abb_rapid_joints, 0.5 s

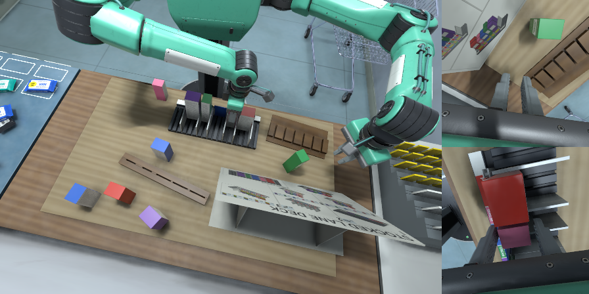R joints 108 5 -106 100 -74 73 10, 473 94 108, 0 0 -100, 98 -17 0, 52. L joints 101 53 -92 82 95 -98 137, 655 396 196, 0 0 -100, -95 -30 0, 18. Torso joints 593. Base. Camera 876 19 728, -39 5 -92, -3 100 7
T_ROB_R: MoveAbsJ [108.1,4.6,-106.4,100.1,-74.2,72.9,10.5], vmax, fine, tool0;
T_ROB_R: g_MoveTo 52.1;
T_ROB_L: MoveAbsJ [101.3,52.9,-91.6,82.3,95.4,-98.2,136.9], vmax, fine, tool0;
T_ROB_L: g_MoveTo 17.7;
Set_torso [593.2];
Set_base [0.0,0.0,0.0];

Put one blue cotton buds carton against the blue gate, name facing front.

T_ROB_R: MoveAbsJ [110.7,4.9,-104.7,99.7,-71.3,74.7,9.5], vmax, fine, tool0;
T_ROB_L: MoveAbsJ [101.3,53.0,-91.6,82.4,95.5,-98.2,137.0], vmax, fine, tool0;
